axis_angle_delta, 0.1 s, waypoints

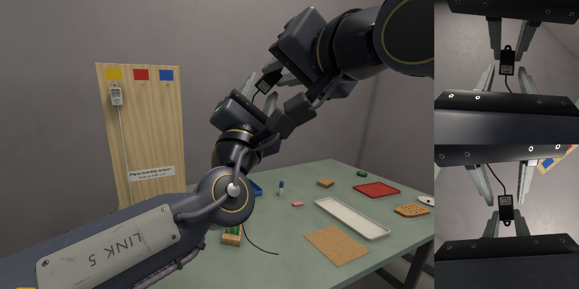R 424 -112 1377, 97 23 -11, -12 79 61, 26. L 433 -89 1349, 73 -37 58, 11 -78 -62, 44. Base. Camera 65 -2 1353, 96 -1 -29, -1 -100 0

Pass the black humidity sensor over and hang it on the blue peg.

right position: 0.0 -0.1 0.0; gripper: 0.0
left position: 0.0 -0.1 0.0; rotation: 0.27 -0.42 -0.86 0.1
base: 0.1 0.1 0.0
